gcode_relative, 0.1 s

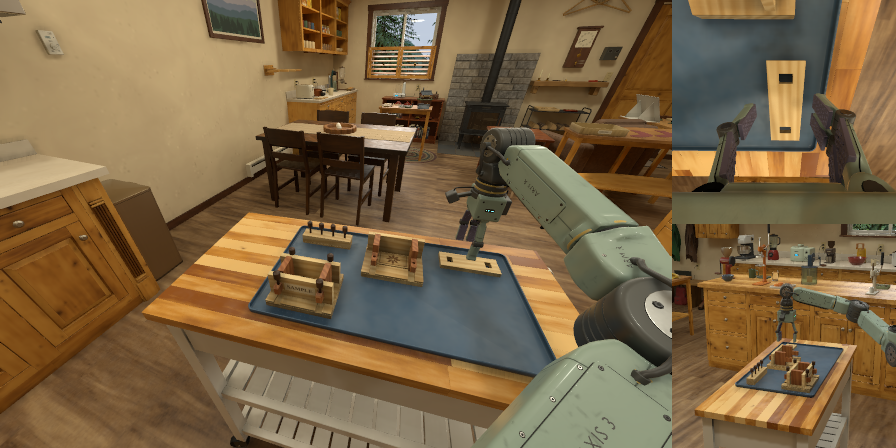R 794 -211 988, -1 0 -100, 100 -5 -1, 70. Base. Camera 244 18 1370, 82 17 -55, 20 -98 0

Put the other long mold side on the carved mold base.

G91 G1 X0.6 Y-3.5 Z-2.8
